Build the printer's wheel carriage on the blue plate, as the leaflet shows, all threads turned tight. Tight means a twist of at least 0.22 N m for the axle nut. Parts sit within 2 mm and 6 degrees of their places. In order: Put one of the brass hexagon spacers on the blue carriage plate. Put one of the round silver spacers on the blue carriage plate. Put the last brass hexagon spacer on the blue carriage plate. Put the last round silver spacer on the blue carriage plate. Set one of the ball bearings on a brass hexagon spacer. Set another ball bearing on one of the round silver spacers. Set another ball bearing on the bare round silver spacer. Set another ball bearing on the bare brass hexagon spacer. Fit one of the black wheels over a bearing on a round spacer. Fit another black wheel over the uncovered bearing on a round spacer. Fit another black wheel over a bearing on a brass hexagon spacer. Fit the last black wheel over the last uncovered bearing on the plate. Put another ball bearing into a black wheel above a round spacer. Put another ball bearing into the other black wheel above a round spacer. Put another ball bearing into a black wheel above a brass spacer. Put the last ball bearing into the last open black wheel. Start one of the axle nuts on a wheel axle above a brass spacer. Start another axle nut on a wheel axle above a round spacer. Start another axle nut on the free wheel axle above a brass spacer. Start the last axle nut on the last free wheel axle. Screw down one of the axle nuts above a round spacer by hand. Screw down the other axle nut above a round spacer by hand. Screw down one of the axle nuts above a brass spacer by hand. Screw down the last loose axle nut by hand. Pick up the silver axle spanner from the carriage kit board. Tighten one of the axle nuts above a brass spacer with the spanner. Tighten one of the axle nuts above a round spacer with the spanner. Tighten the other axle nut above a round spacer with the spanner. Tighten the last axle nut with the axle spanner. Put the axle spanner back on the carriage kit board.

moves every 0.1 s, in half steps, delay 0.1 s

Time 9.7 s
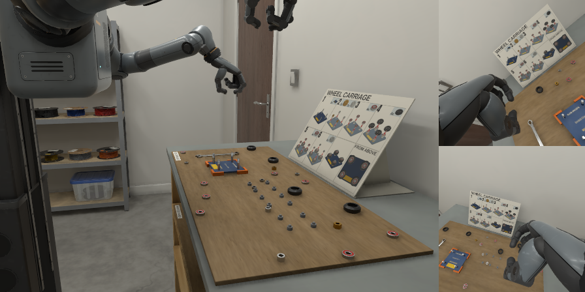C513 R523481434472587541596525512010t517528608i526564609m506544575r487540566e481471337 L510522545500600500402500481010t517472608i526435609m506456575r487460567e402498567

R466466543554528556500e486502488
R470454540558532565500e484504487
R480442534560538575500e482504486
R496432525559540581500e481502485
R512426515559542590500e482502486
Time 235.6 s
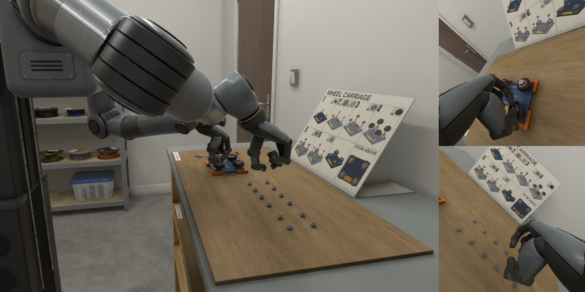C513 R529562437499600498593501538008t517529608i525564609m506543575r487540566e478500343 L500573501499600501448500414001t517468607i525444609m506456573r487460564e406544515

L499502502500558500500m500500497e471480564
L499502502500592500500m500500497r500500497
L499502502500604500500t501495498i500505497m500500497r500500497e461446615
L499502502500608500500t501494498i499506497m500500497
L501502503500608500500t501493497i499507496m500500497r500499498
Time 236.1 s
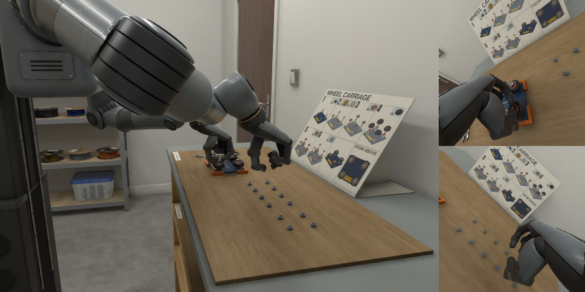C513 R529562437499600499593501538008t517529608i525564609m506543575r487540566e478500343 L500573501500600502406500465001t517468607i525444609m506456568r487460559e398533538

L502502501500606500500i499508496m500500497
L503502499499606502500t501492496i499509495m500499498r500499499
L503502499497606501500t502491496m500499498r500499499
L504502502498600499500r500499499
L504502502500596500500r500499499
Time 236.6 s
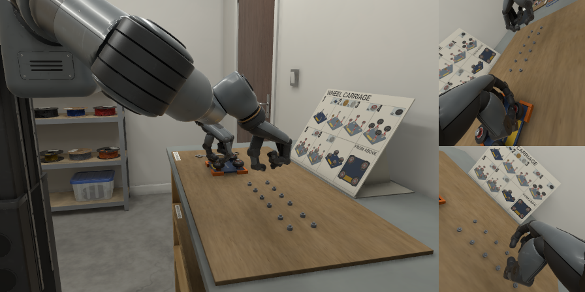C513 R529562437499600498593501538008t517529608i525564609m506543575r487540566e478500343 L501573500501600501419500558001t516468607i525444609m506455564r487458557e409507563

L505502503500596500500
L505504503500596500500
L504502500500600500500e576504481
L505502498499604502500
L505502498499606502500
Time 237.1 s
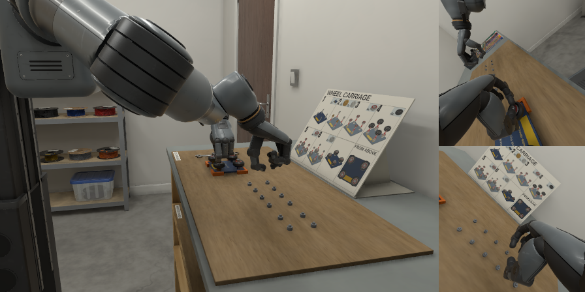C513 R529562437499600498593501538008t517529608i525564609m506543575r487540566e478500343 L501573500502600501495499600001t517468607i525444609m506455563r486458556e430500563

L505502496500608500500
L505502496500608500500
L506502494499606502500
L503502495500606500500e575498449
L503502495500602500500
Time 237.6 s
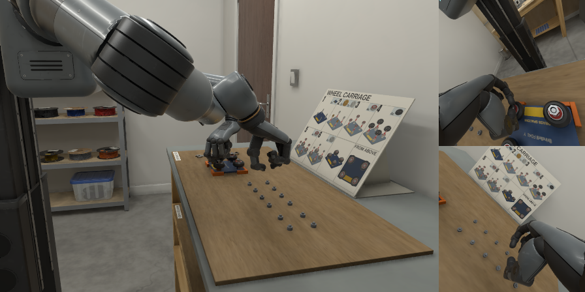C513 R529562437499600498593501538008t517529608i525564609m506543575r487540566e478500343 L500573499501600499574500567001t517468607i525444609m506455563r486458556e446502554

R502502496 L504502493502568501500
L505502496502528501500
hold
hold
R502500501 Lt500493497i499508495
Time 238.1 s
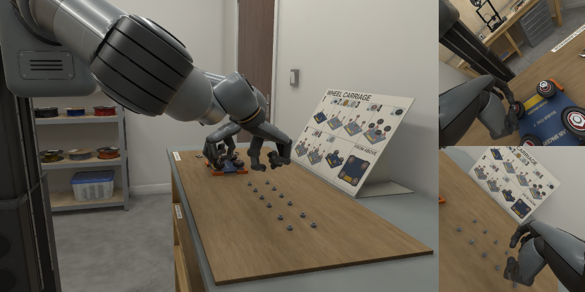C513 R529562437499600498593501538008t517529608i525564609m506543575r487540566e478500342 L500573499501600499597500524002t518468607i525443609m506455563r486458556e455501548

L504500497t500497499i500503498
Lt500501500i500499500
L504500497500492500500t500502500
L504500497500454500500t500503500i500498500
L504500500500412500500t500504500i500498500
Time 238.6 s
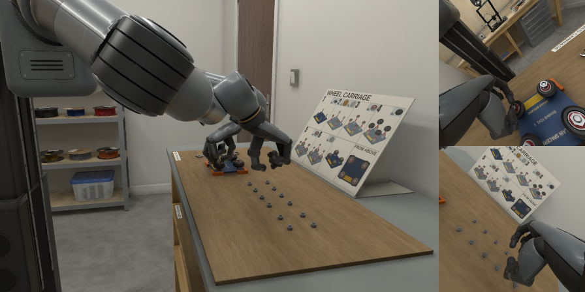C513 R529562437499600498593502537008t517529608i525564609m506543575r487540566e478500342 L500573498501600499595500530004t518469607i525442609m506455563r486458556e453502549

L505500503500394500500i500496500e436500548
L503500504500388500500t500501500i501496500m500501504r500501504
L503500504498386499500m500501507r500501505
L503498504498388499500m500501509r500501505
R500500500 L503498504500388500500m500500506r500501506e414478543
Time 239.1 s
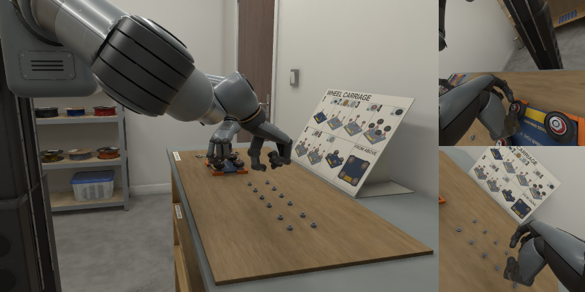C513 R529562437499600498593502538008t517529608i525564609m506543575r487540566e478500342 L502573499501600500527499596008t518471607i525437609m506457568r487459560e433501561

L501500503501388498500m500500504r500501505
L500500500499392497500m500500502e405520513
L498498499496398498500m500500502r500500502e397560489
L499498502498398499500
L499498502501398498500e414588450
